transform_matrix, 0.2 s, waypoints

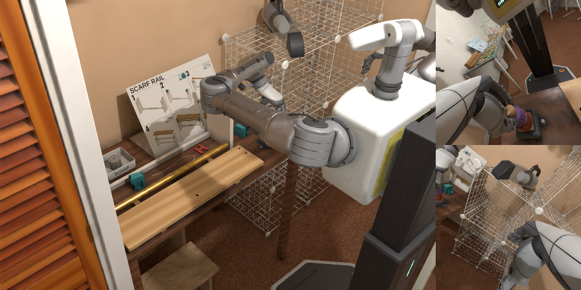R 356 -512 240, 0 0 -100, 100 0 0, 104, tips 9 -10 133, 25 112 135, 7 113 135, -11 113 131. L 536 -96 119, 1 1 -100, 91 42 1, 26, tips 15 -30 134, 25 -73 135, 6 -72 135, -11 -67 132. Base. Camera -406 933 1107, 61 -49 -63, -63 -77 -1
right matrix: 0.000 1.000 -0.003 0.356 1.000 0.000 0.004 -0.512 0.004 -0.003 -1.000 0.240; gripper: 0.104; thumb: 0.009 -0.010 0.133; index: 0.025 0.112 0.135; middle: 0.007 0.113 0.135; ring: -0.011 0.113 0.131
left matrix: -0.417 0.909 0.010 0.536 0.909 0.417 0.013 -0.096 0.008 0.015 -1.000 0.119; gripper: 0.026; thumb: 0.015 -0.030 0.134; index: 0.025 -0.073 0.135; middle: 0.006 -0.072 0.135; ring: -0.011 -0.067 0.132
base: 0.000 0.000 0.000

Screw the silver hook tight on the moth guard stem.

right matrix: 0.000 1.000 -0.003 0.355 1.000 0.000 0.003 -0.511 0.003 -0.003 -1.000 0.240
left matrix: -0.795 0.607 -0.001 0.536 0.607 0.795 0.005 -0.094 0.004 0.003 -1.000 0.120; gripper: 0.037; thumb: 0.014 -0.024 0.134; index: 0.025 -0.077 0.135; middle: 0.006 -0.079 0.135; ring: -0.011 -0.077 0.132
